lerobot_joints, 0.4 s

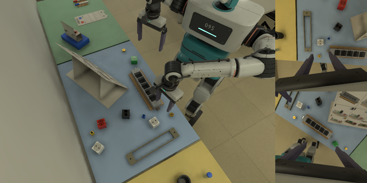R joints 130 57 -102 126 -60 95 -116, 321 -220 307, 0 0 -100, 7 -100 0, 128. L joints 112 8 -116 71 119 -78 45, 524 39 208, -1 0 -100, -16 -99 0, 67. Torso joints 387. Base. Camera 906 196 947, -40 -35 -85, -66 75 1
{"right_j1.pos": 130.0, "right_j2.pos": 57.0, "right_j3.pos": -101.7, "right_j4.pos": 125.9, "right_j5.pos": -59.5, "right_j6.pos": 95.4, "right_j7.pos": -115.8, "right_grip.pos": 100, "left_j1.pos": 112.3, "left_j2.pos": 8.5, "left_j3.pos": -115.9, "left_j4.pos": 71.1, "left_j5.pos": 119.1, "left_j6.pos": -77.9, "left_j7.pos": 45.3, "left_grip.pos": 52, "t1.pos": 386.8, "forward.pos": 0.0, "left.pos": 0.0, "turn_left.pos": 0.0}

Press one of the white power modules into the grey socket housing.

{"right_j1.pos": 130.0, "right_j2.pos": 57.0, "right_j3.pos": -101.7, "right_j4.pos": 125.9, "right_j5.pos": -59.5, "right_j6.pos": 95.4, "right_j7.pos": -115.8, "right_grip.pos": 100, "left_j1.pos": 99.8, "left_j2.pos": 3.5, "left_j3.pos": -118.1, "left_j4.pos": 59.7, "left_j5.pos": 113.5, "left_j6.pos": -72.3, "left_j7.pos": 35.7, "left_grip.pos": 52, "t1.pos": 386.5, "forward.pos": 0.0, "left.pos": 0.0, "turn_left.pos": 0.0}
